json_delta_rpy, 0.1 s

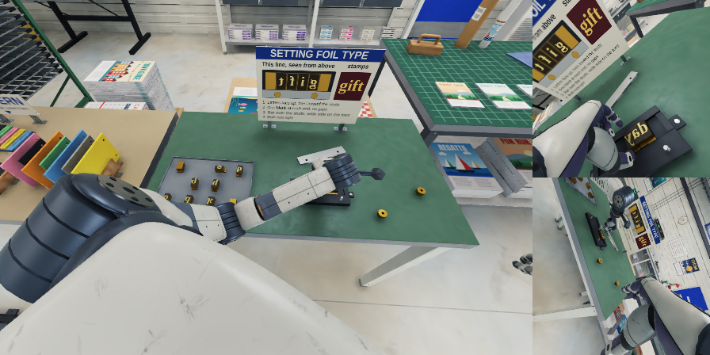R 469 -340 209, 41 -12 -91, 48 87 10, 96, tips 15 -12 123, 21 106 124, 4 106 125, -13 107 122, -28 104 102. L 561 134 54, 1 0 -100, -83 -55 -1, 29, tips 15 -16 124, 15 -77 126, 6 -43 74, -10 -41 65, -22 -40 58. Base. Head 37 54. Camera 109 44 649, 47 36 -81, 60 -80 0

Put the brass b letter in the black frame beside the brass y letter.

{"left": {"position": {"x": -8.3, "y": 12.0, "z": 8.0}, "rotation": {"roll": -1.1, "pitch": 0.4, "yaw": 0.0}}}
